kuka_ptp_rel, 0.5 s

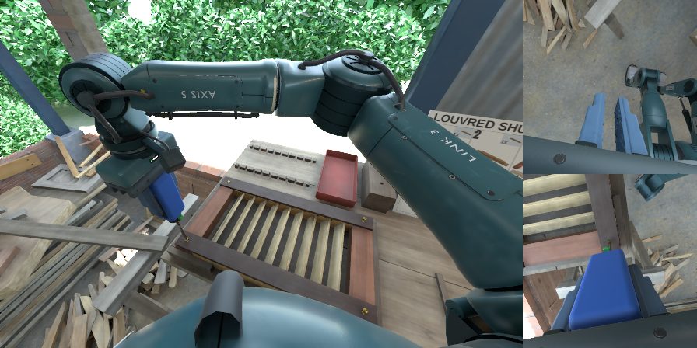R joints 101 -8 -87 80 -79 93 27, 371 135 203, 0 0 -100, -89 46 0, 42. L joints 134 101 -110 134 -78 112 -143, 258 385 206, 0 -1 -100, 0 -100 1, 13. Torso joints 405. Base. Head -9 43. Camera 110 -13 489, 72 -11 -68, -15 -99 0

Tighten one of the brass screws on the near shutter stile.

R: PTP_REL {A1 -0.18, A2 0.01, A3 -0.17, A4 0.12, A5 -0.14, A6 -0.19, A7 0.07}
R: GRIP(32.0)
